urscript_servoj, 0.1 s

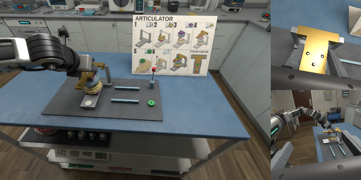R joints 10 64 22 118 -31 74 -54, 318 -224 341, 6 100 -7, 99 -6 12, 110. L joints 95 63 -97 126 -132 70 73, 496 239 140, 70 3 -72, 3 -100 -1, 51. Torso joints 421. Base. Camera 121 7 416, 70 7 -71, 10 -100 0
servoj([0.1678, 1.1152, 0.3914, 2.0672, -0.5367, 1.2864, -0.9340]) # right
rq_move(0) # right
servoj([1.6615, 1.1065, -1.6938, 2.1993, -2.2987, 1.2250, 1.2749]) # left
rq_move(136) # left
set_torso([0.421])
set_base([0.000, 0.000, 0.0000])

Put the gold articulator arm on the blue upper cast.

servoj([0.1737, 1.1190, 0.3827, 2.0675, -0.5366, 1.2817, -0.9345]) # right
servoj([1.6568, 1.1090, -1.6987, 2.1830, -2.2961, 1.2191, 1.2574]) # left
rq_move(159) # left
set_base([0.000, 0.000, 0.0004])
